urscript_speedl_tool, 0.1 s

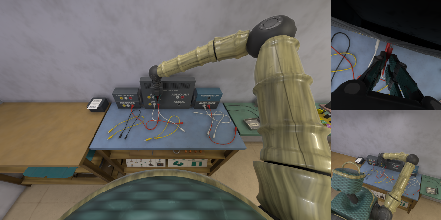R -55 541 629, 0 99 12, 100 0 0, 11. Base. Head 0 46. Camera 682, 0 72 70, 100 0 0

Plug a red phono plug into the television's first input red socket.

speedl(in_tool([0.004, -0.001, 0.004, 0.00, 0.00, 0.00]), a=5)
rq_move(255)
set_base([0.000, 0.000, 0.00])
set_head([0.00, 0.00])
